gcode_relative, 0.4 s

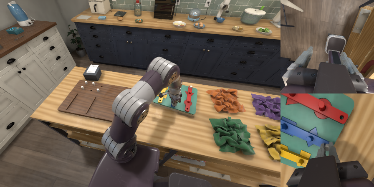R -188 -574 66, -19 -10 -98, -44 90 0, 16. L 315 231 187, 0 0 -100, 0 -100 0, 94. Base. Head -78 51. Camera -46 -76 752, 13 -61 -78, -98 -21 0

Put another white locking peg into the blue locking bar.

T1 G91 G1 X0.0 Y0.0 Z0.0 A0.0 B0.0 C0.0 S37.7
